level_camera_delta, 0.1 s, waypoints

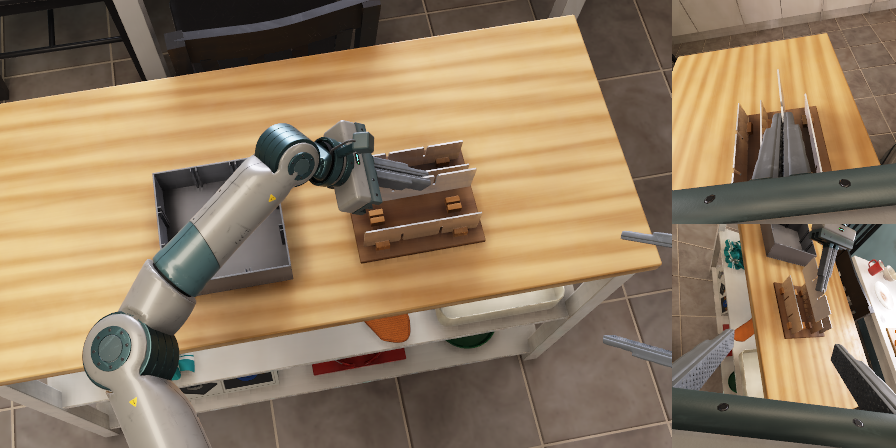R 376 978 292, -61 67 41, 15 -41 90, 128. L 128 1108 509, 76 63 14, 18 0 -98, 2. Base. Camera 2109, 0 93 37, 100 0 0

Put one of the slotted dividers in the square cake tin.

R499500500500500500500 L400482479500501500498 B501500500
